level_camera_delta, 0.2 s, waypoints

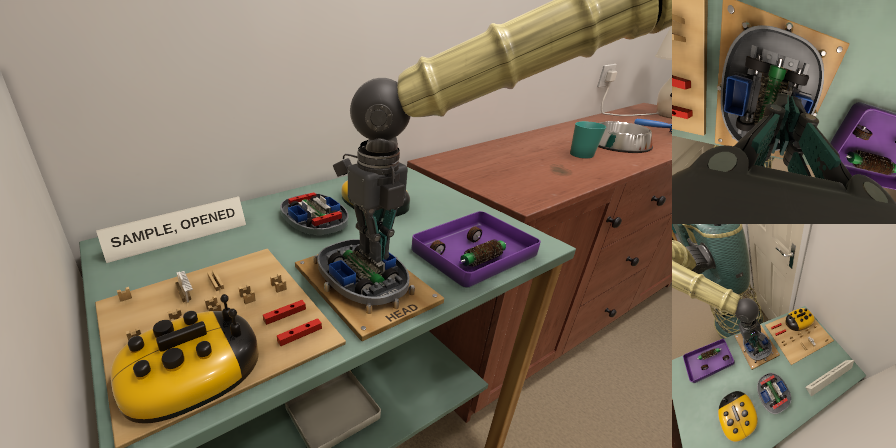R 62 375 586, 0 100 1, 85 0 52, 2. Camera 1244, 0 49 87, 100 1 0

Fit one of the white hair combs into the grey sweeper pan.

R501502501499500500498
